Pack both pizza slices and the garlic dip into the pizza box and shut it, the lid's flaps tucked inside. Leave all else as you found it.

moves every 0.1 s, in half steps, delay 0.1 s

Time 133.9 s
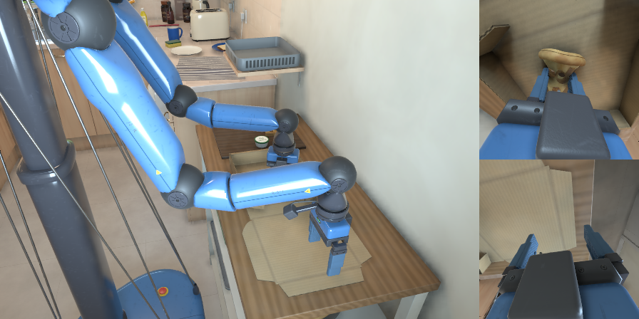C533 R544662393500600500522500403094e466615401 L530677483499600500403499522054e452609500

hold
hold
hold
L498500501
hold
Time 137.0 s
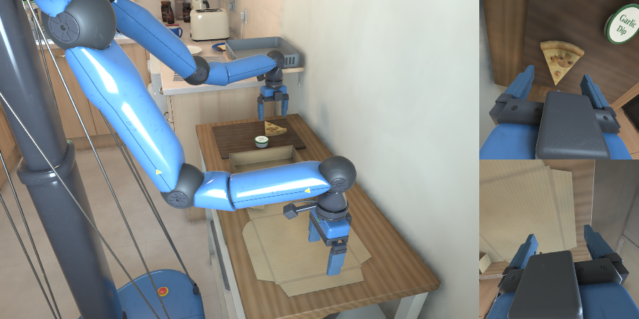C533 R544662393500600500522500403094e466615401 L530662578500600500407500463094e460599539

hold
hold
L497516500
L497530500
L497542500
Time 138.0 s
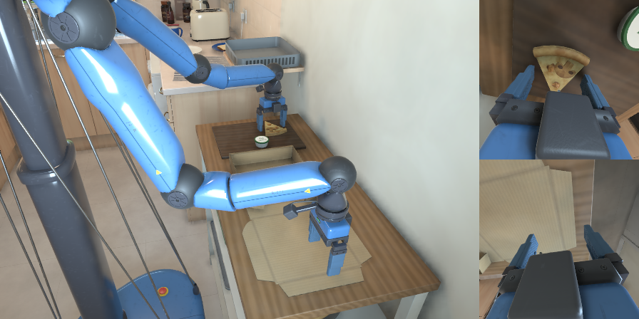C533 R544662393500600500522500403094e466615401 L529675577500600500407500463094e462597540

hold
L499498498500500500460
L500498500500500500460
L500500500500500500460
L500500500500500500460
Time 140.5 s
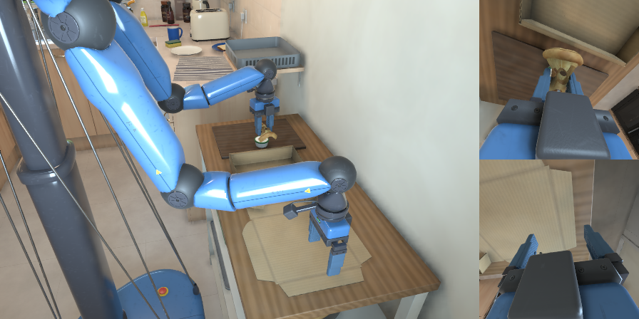C533 R544662393500600500522500403094e466615401 L517657531500600501408500462034e439616515

L474502398
L474506398
L475508402
L481510421
L485510444
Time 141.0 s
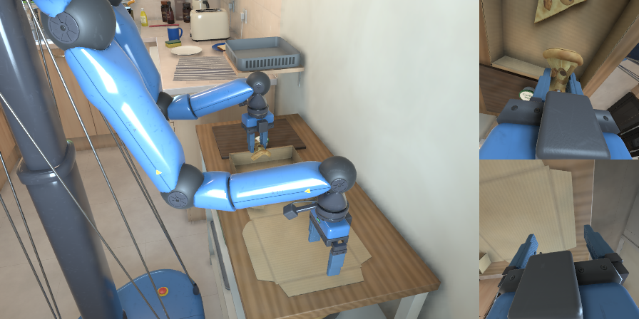C533 R544662393500600500522500403094e466615401 L510658503500600501407500462034e432618508

L492506470
L498502489
hold
L500500500
hold
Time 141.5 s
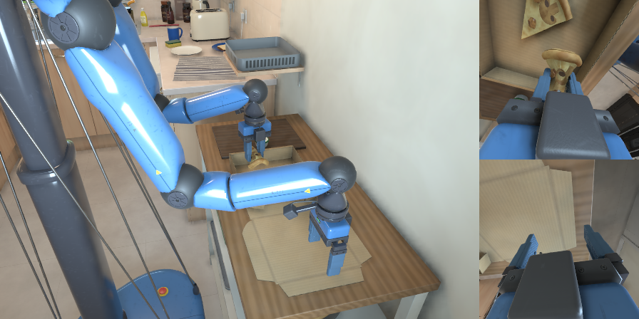C533 R544662393500600500522500403094e466615401 L508660498500600500408500462034e431618507

hold
L500518500
L501538502
L501554502
L500562500
L497556500
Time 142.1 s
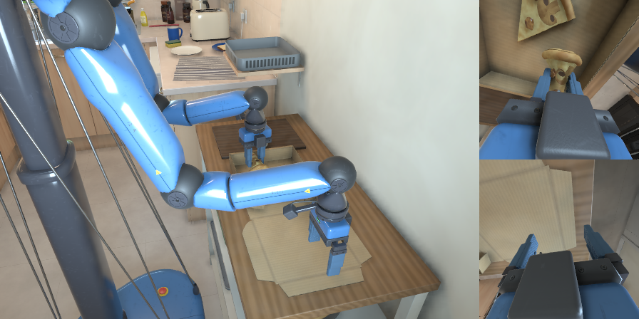C533 R544662393500600500522500403094e466615401 L509669498499600500408499462034e430619507

L497542500500500500540
L500522500500500500540
L500506500499500498540
L500500500499500498540
L500500500500500500538
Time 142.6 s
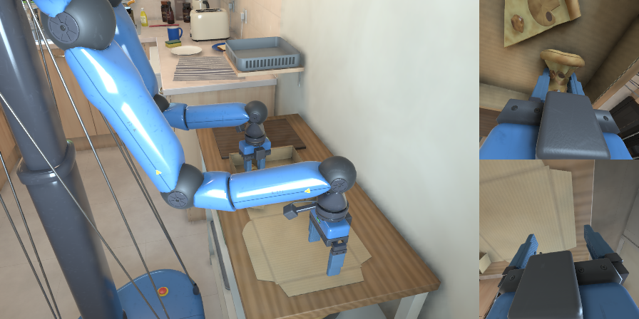C533 R544662393500600500522500403094e466615401 L508677498499600500408499462051e429619507

hold
L500498500
hold
hold
hold
L500474500
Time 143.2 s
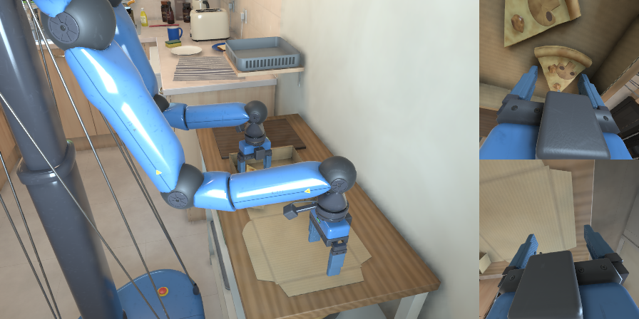C533 R544662393500600500522500403094e466615401 L509677498499600500408499462082e430619507

L501450504
L503436524500502500500
L507434547500504500500
L512450564500504500500
L513472572500506500500
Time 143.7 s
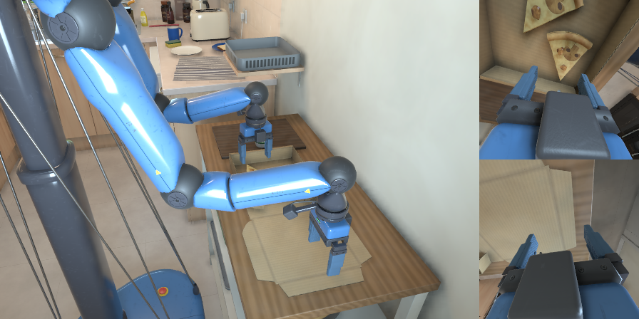C533 R544662393500600500522500403094e466615401 L510662507500600499407500464082e432618509

L510488566501506502500
L510496560501506502500
L513502572502508499500
L514504589502510499500
L515504596500510500500
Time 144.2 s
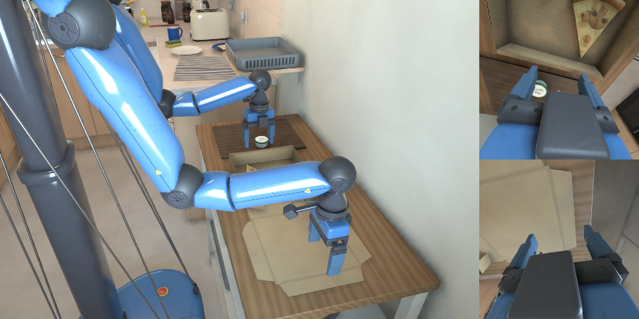C533 R544662393500600500522500403094e466615401 L514661527500600500404500471082e437617515

L515506593500510500500
L514504576502510499500
L509502553
L504502526501502502500
L501500507
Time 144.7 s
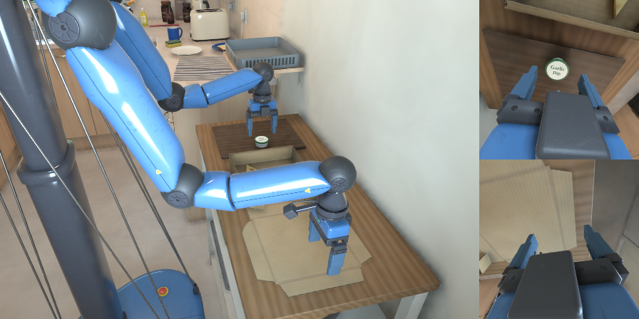C533 R544662394500600500522500403094e466615401 L517662545499600499402499478082e442614521

L498498501
L498498501502500499500
L500500500
hold
L500502500
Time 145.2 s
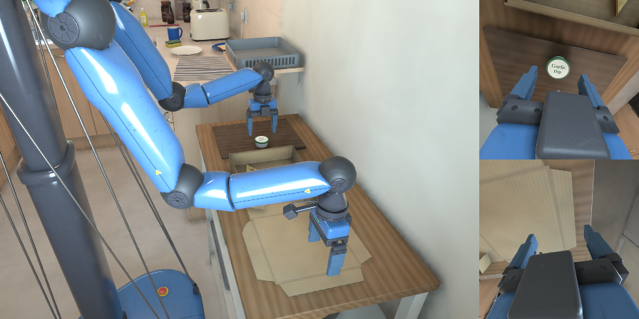C533 R544662393500600500522500403094e466615401 L517662545500600500402500478082e442614521

L500514500
L500526500
L498538501
L500542503
L500540503
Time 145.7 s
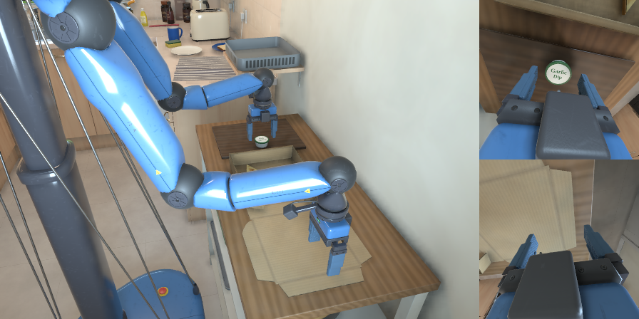C533 R544662393500600500522500403094e466615401 L517670546499600500402499478082e442614521

L501530502
L501516502
hold
hold
L499498498500500500467
hold
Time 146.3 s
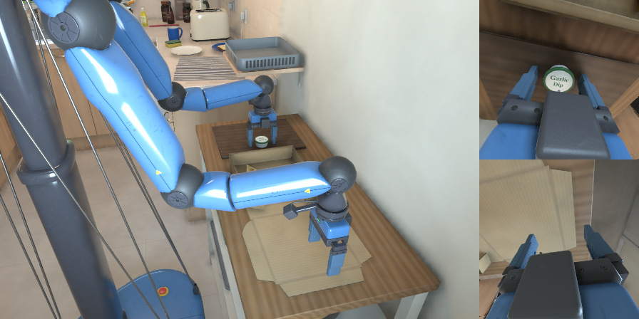C533 R544662393500600500522500403094e466615401 L518674546500600500402500478082e442614521

L500500500
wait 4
L500498500500500500492
hold
hold
hold
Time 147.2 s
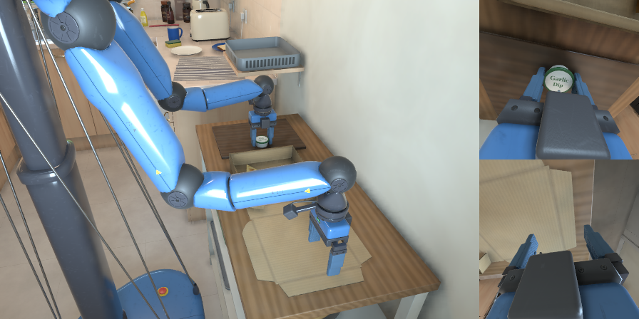C533 R544662393500600500522500403094e466615401 L518674546499600500402500478054e442614521

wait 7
L499478498
L500456497
L502456490
L506464479
L511464458
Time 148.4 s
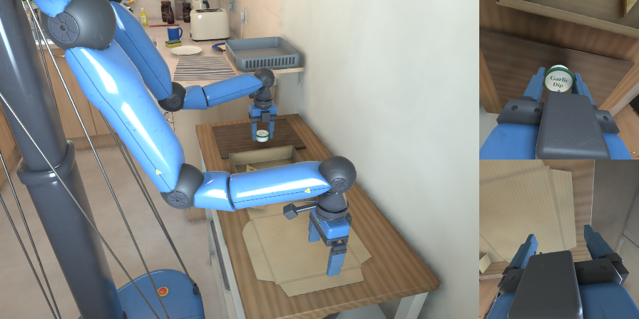C533 R544662393500600500522500403094e466615401 L518666543500600500402500478054e442614521

L517464437
L522478419
L526492408
L526500405
L525504411
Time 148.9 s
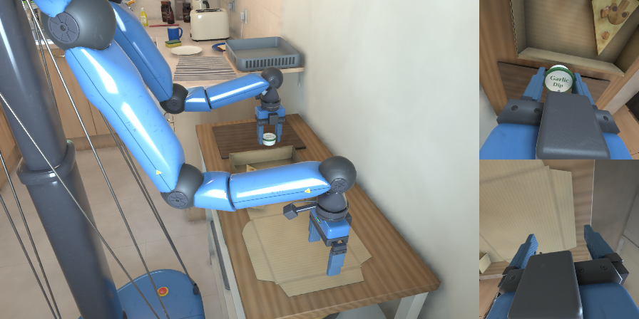C533 R544662393500600500522500403094e466615401 L524661521499600501402499478054e446613514

L522506428
L513506448
L507504472
L502500490
hold
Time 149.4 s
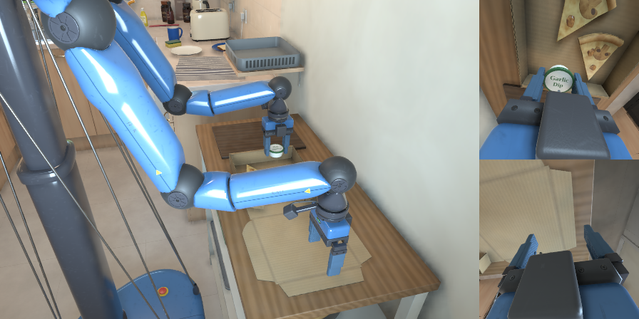C533 R544662393500600500522500403094e466615401 L527662509499600500402499478054e448612510

hold
L500500500
hold
L500502500
L500514500
L500528500
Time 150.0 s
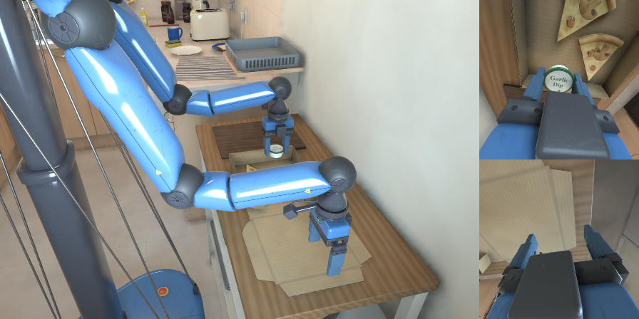C533 R544662393500600500522500403094e466615401 L528664509499600500402499478054e448612510

L500542500
L500552500
L500548500
L500536500499500498515
L500518500
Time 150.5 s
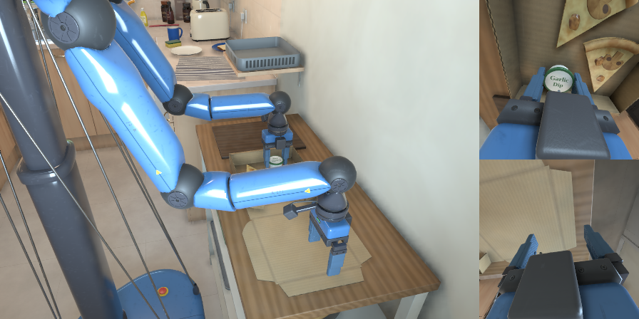C533 R544662393500600500522500403094e466615401 L528676509499600500402499478054e448612510

hold
hold
hold
L498500501
hold
L500500500
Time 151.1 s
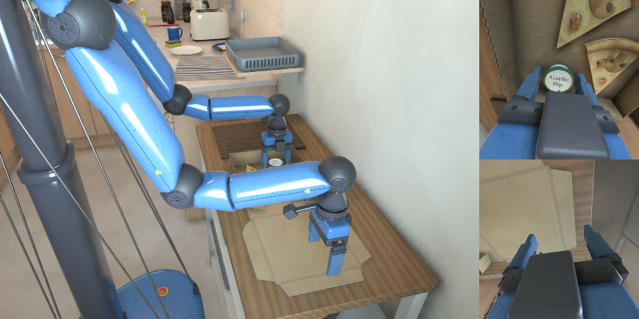C533 R544662393500600500522500403094e466615401 L528677509500600500402500478069e448612510

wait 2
R499520498503500500500 L500474500
R500540497504502502500 L500448497
R499548496504502502500 L499446487
R499542496506500500500 L499458474
R500526497 L502468453497500500500
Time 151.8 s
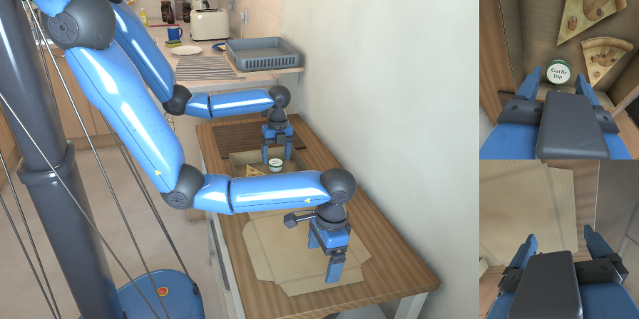C533 R544670393499600503521503402094e466615401 L527667507500600500402500478069e448612509

L503474434490500498500
L504484411473500494500
L505492394461500492497
L506496388455500489500
L506500386453500489500
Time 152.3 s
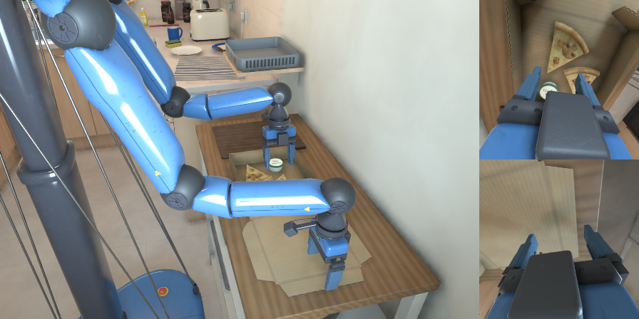C533 R545672393499600504522504402094e466615400 L529662484505597478402500478069e446613506

L507504387457500490500
L511506389464500492500
L514510392475500493500
L518516396485500495500
L520522399
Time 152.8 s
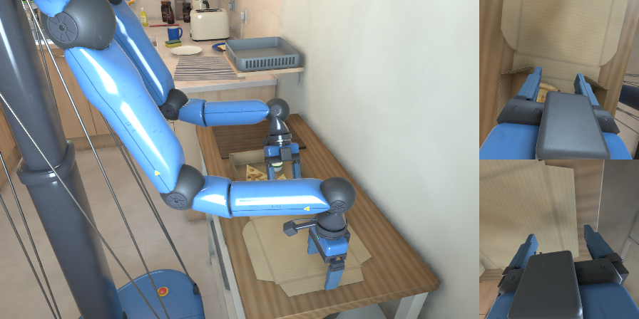C533 R544672393499600504522504402094e466615400 L531664454511585449402500479066e447612500

L523524405
L518520423
L513514446
L506508471
R498498501 L502502490
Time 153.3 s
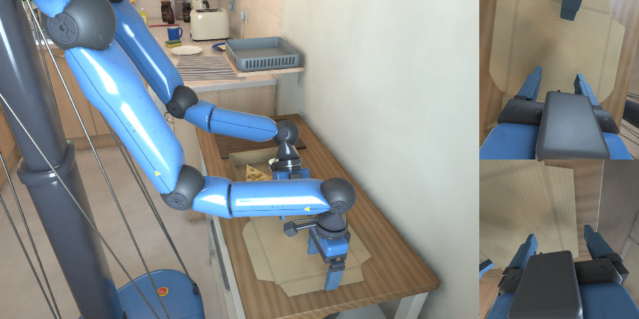C533 R545672392499600504522504402094e466615400 L536669433511584447402500479066e455606492

hold
hold
hold
hold
R500506500 L500512500
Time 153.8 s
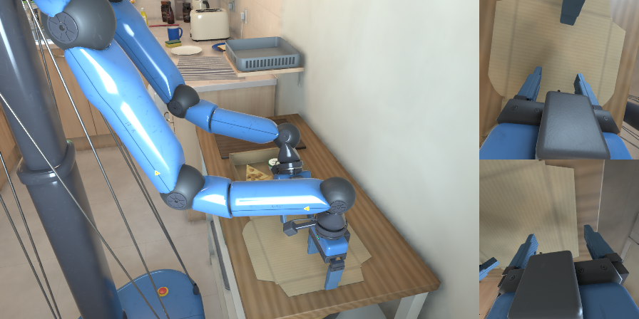C533 R544672393499600504522504402094e466615400 L536669432512584447402500478066e455605491

R500514503 L498522501
R498516504 L498528501
R500512503 L500530500
L500528500
R500502500 L500522500
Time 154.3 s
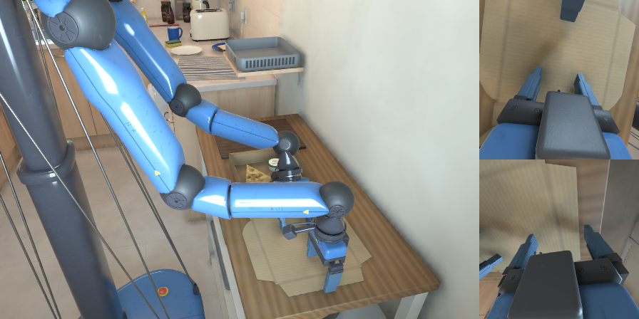C533 R544675393499600504522504402094e466615401 L536676432512584447402500478067e457604491

L498526501500500500500
L498532501
hold
R507504499 L497534503
hold
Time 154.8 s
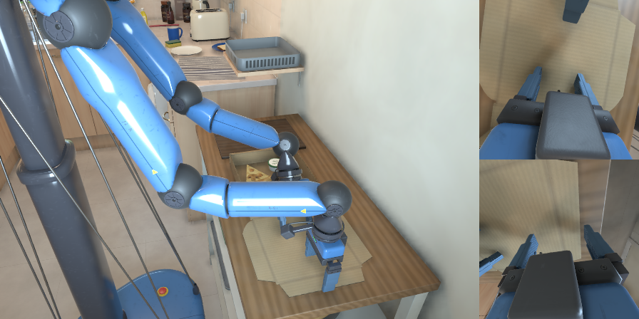C533 R544675393499600504522504402094e466615401 L536676432512583446402500478067e459603491

hold
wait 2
R507504499
R511506498
R513508499
R510506499
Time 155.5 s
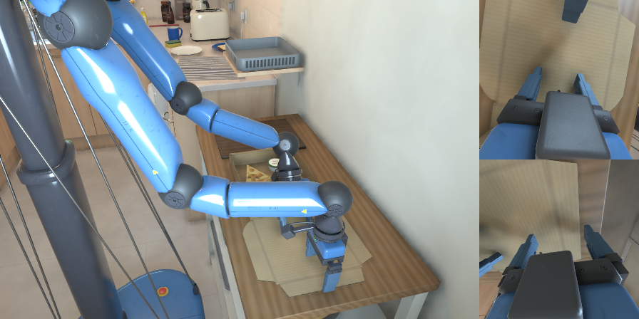C533 R544675393499600504522504402094e467614401 L536676432512583446402500478067e459603491

hold
hold
R507512499
R508522501
R507520502
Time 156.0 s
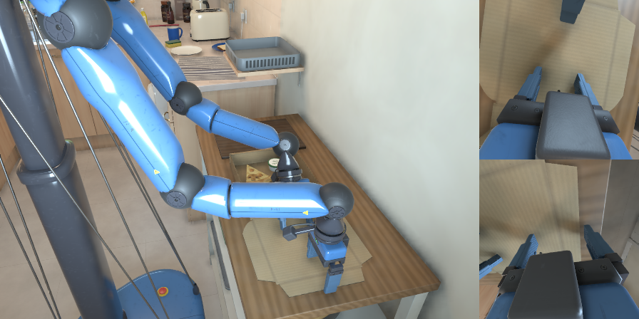C533 R545677393499600504522504402094e467614401 L536676432512583446402500478067e459603491

R505512503500498500500
R504508507 L499534498
R502506514
R502506517 L499534493
R502506520 L501534492
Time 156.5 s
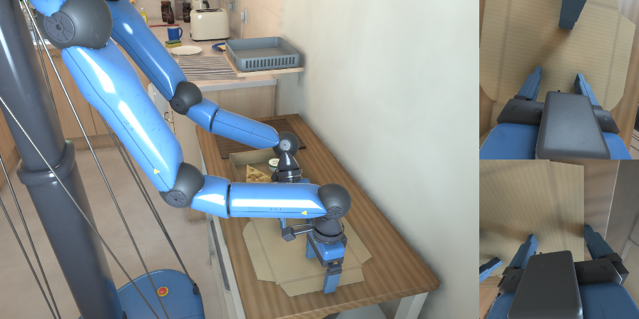C533 R545678395500600503522503403094e466614401 L536676432512584446402500478067e459603490

L501534489
R500504518
R500502518
R500498518
R500494518
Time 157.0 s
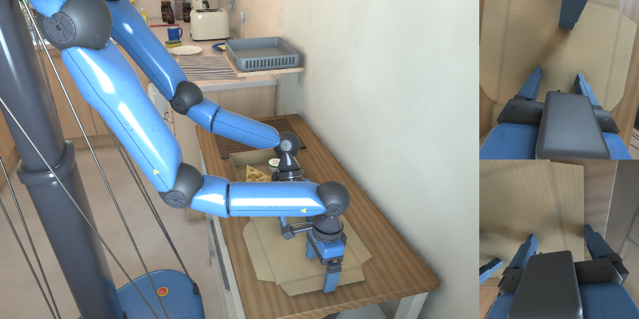C533 R545677395500600501522501402094e466615402 L536676432512584447402500479067e459602490

R500492521
R499492523
R500492524 L499532493
R500494527
R497494530 L498532494
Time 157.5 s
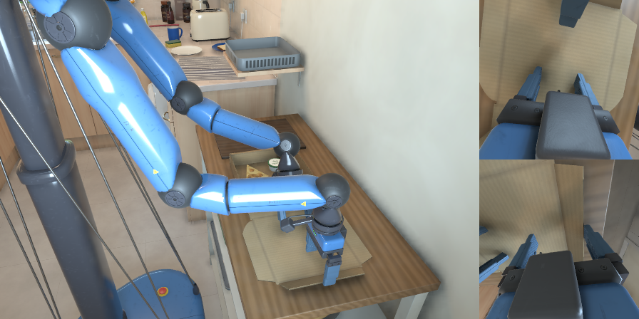C533 R544672397501600501522501402094e465615402 L536676432512584447402500479067e459602490

R498498534 L499532496
R496504535 L497532497
R495510539 L497532500
R495516539
R496522535 L496534501
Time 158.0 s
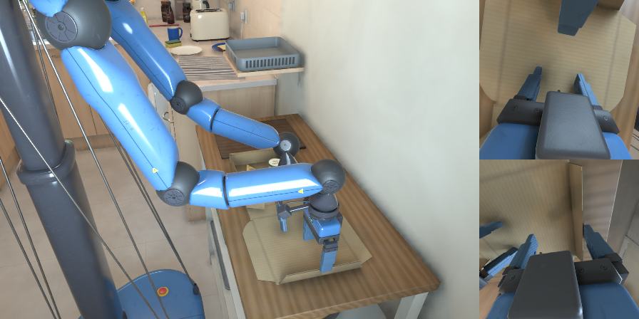C533 R543668404501600500522500402094e464615405 L536676432512583446402500479067e459602490

R498524525 L497534503
R502520514
R504514505
R506512500
hold
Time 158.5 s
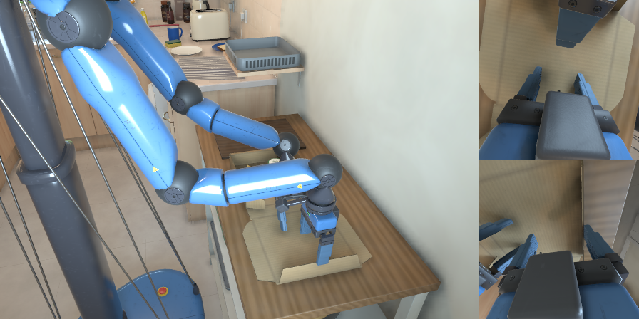C533 R542668407500600501522501403094e464616405 L536676432512583445402500479067e459603491

hold
hold
R498496501504494502500
R493482501501486502500
R487484501500478500500
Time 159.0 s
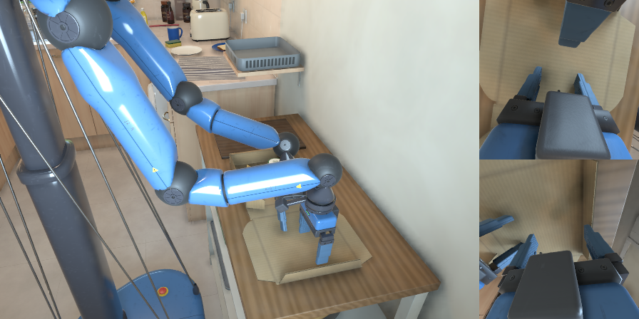C533 R541666407500600502527502404094e462616405 L536676432512583445402500479067e459603491

R482496500497470500500
R473504497497458500500
R466506495497448500500
R466508495497444500500
R468512494500444500500
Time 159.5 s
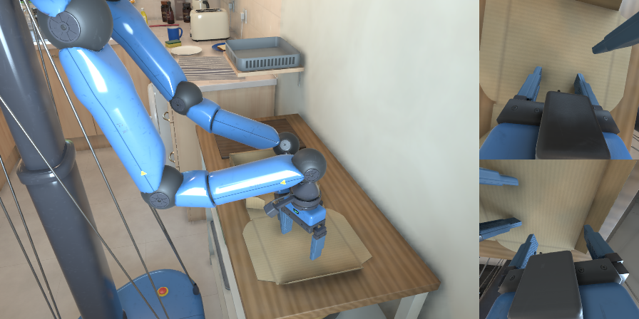C533 R531665406501600499564499424094e453619405 L536676432512583445402500479067e459603491

R468512494501444502500
R468512494500444503500
R469512495498444501500
R469512495500444500500
R470514502500442500500
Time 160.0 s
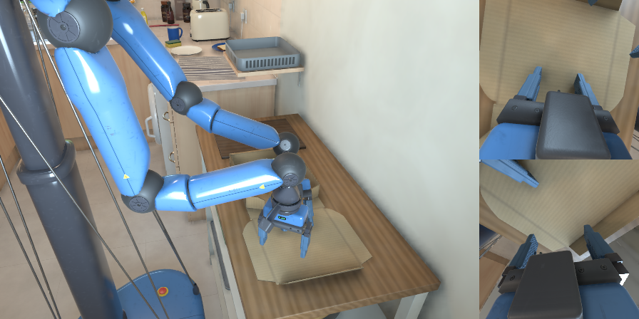C533 R521667405501600500595499468094e442621405 L536676432512583445402500479067e459603490

R470518511500442500500
R470520526500444497500
R475524538500448494500
R484530533499460496500
R494532521500476497500
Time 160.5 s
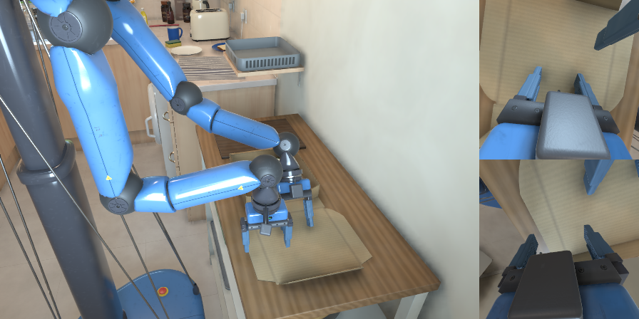C533 R512672412505600500598495517094e431622405 L536676432512583445402500479067e459603490

R501524510501490502500
R505514503501496502500
hold
hold
hold
R507512499 L495538504
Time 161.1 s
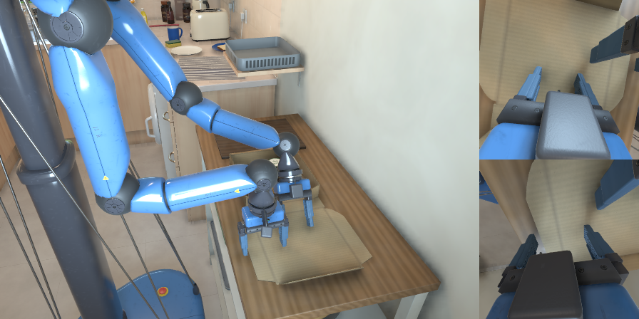C533 R511675414505600501597495523094e430622405 L536676432512583446402500479067e459603490

R507520499 L495540504
R508518501
R511512501 L495542504
R517508501 L494542502
R524506503 L491542502
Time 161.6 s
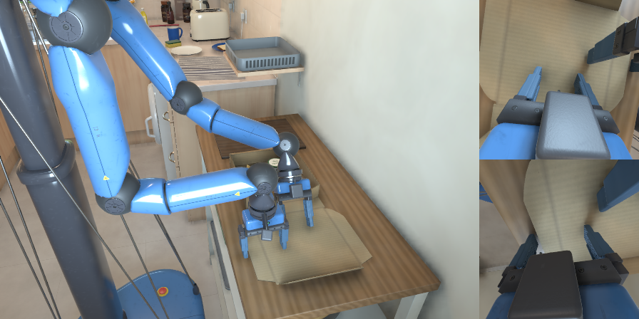C533 R512678414504600501597495523094e431622405 L536676432512583445402500479067e459602490

R528506505 L489542502
R527506503 L484542500
R527504503
R525502504
R525500504
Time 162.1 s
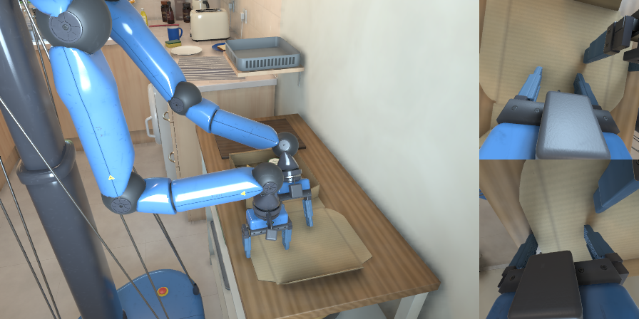C533 R513678414502600500597498523094e434622405 L536676432513583445402501478065e459603491

R525496504
R527490503
R528484505
R527482506
R529480506
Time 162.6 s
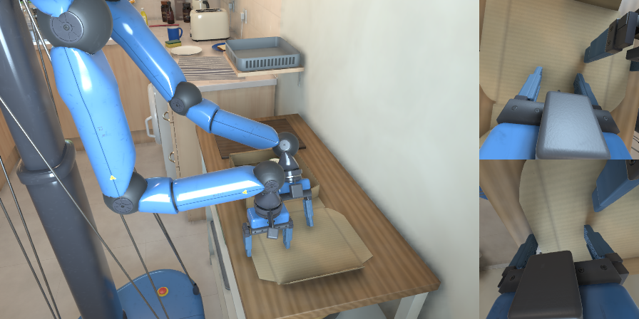C533 R514676414502600500597498523094e435622405 L536676432513583445403501478065e458603491

R534480508 L484542500
R538480509
R543484510 L487542501
R550490512
R554500513 L490542501
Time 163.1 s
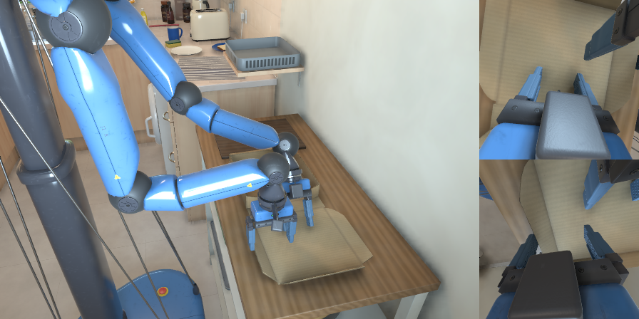C533 R517671415501600500597499523094e440621406 L536676432513583445403501478065e459602491

R557508514
R557520514 L493542501
R553532512
R543542510
R534548508 L494542502
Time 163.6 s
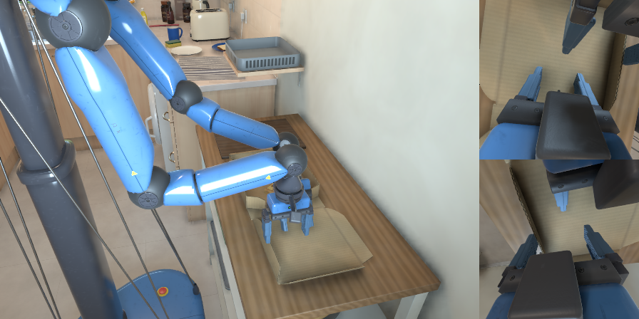C533 R528669417502600500597498523093e451619407 L536676432513583445403500478065e459603491

R521548506
R513542502
R511532501
R508528501
hold
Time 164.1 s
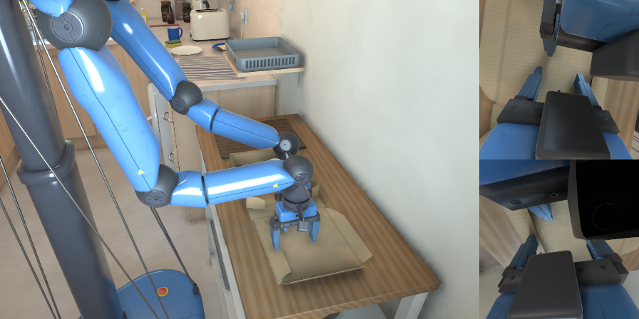C533 R532676419504600501597496523094e452619408 L536676432513583445403500478065e459602490

R507522499
hold
hold
R510502499
R517484501
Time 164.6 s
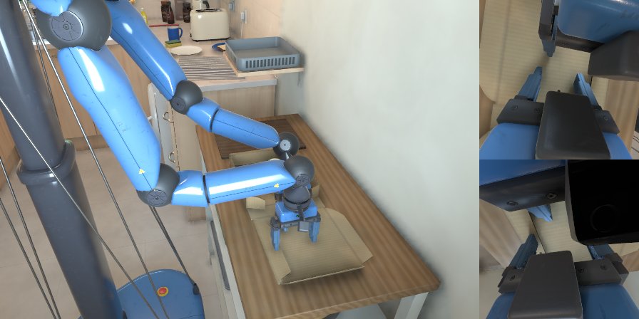C533 R532677419503600500597497523094e452619408 L536676432513583445402500478065e459603490

R527476503
R538480507
R556490512500500500500
R573494516500500503500
R585500518500500506500
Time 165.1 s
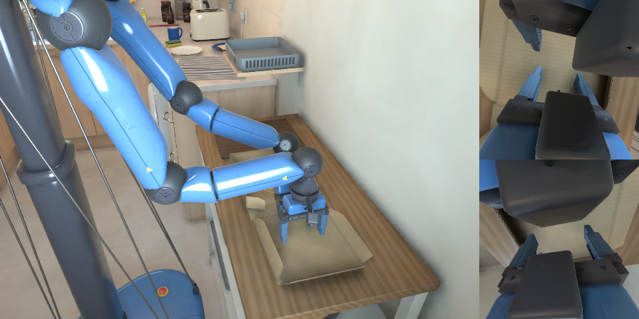C533 R541671421504600501597496523094e463616409 L536676432513583445402500478065e459603491

R592508520498500507500
R595510520497500508500
R589512520498500507500
R564518513500500506500
R535526506
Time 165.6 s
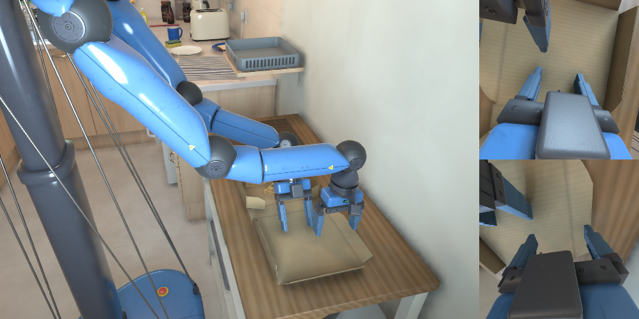C533 R564672426497600499597503523094e490599414 L536676432512583445402500478065e459603491

R518522503
R511514501
hold
hold
hold
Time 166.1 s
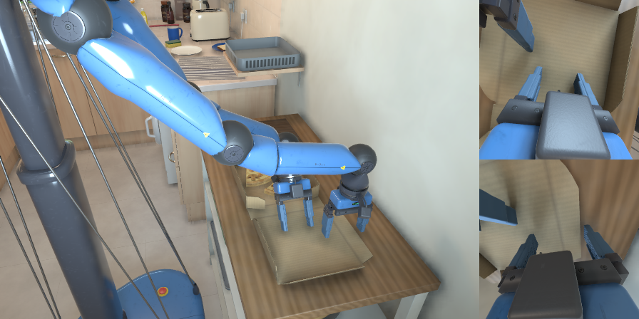C533 R566675427497600499597503523094e493597415 L536676432513583445402500478065e459603491

hold
R506508498
R506510498
hold
hold
R510514499
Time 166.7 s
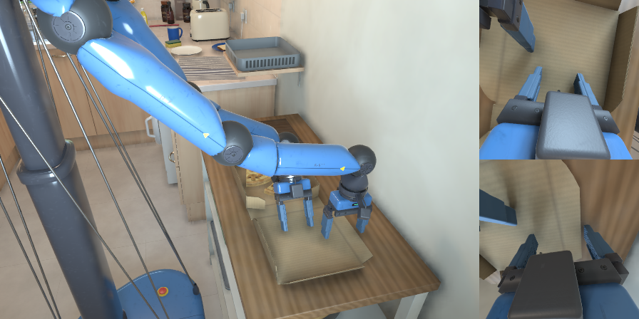C533 R566675426497600499597503523094e493597415 L536676432513583445402500478065e459603491

R510522499
R508520501
R504514499
R497510497 L495542504
R490508495 L498542504
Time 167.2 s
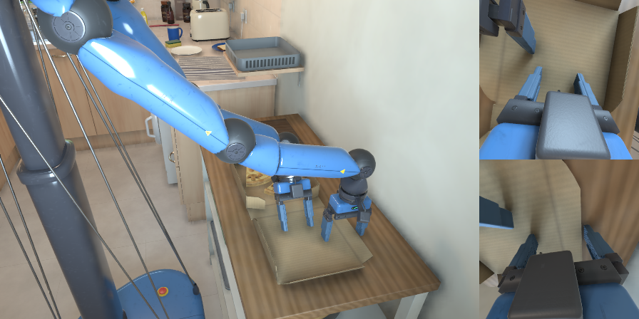C533 R566678426497600499597503523094e493597415 L536676432512583445402500478065e459603491

R490506495 L501542504
R486508493 L504542505
R485512495
L505542506
R488510495
